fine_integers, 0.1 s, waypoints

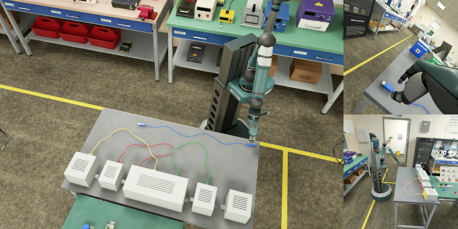R 400 -247 916, 5 5 -100, 72 -70 0, 15, tips 15 25 125, 15 67 126, 6 44 74. Base. Camera 949 -1163 2369, -53 31 -79, 51 86 0
39980,-24717,91551,-28664,-12073,-1068,1507,1518,2546,12474,1514,6732,12558,643,4373,7443,0,0,0

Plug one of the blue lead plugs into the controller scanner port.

39914,-24640,91523,-28632,-12067,-1077,1463,1521,2552,12475,1492,6767,12561,636,4369,7392,-1,0,2
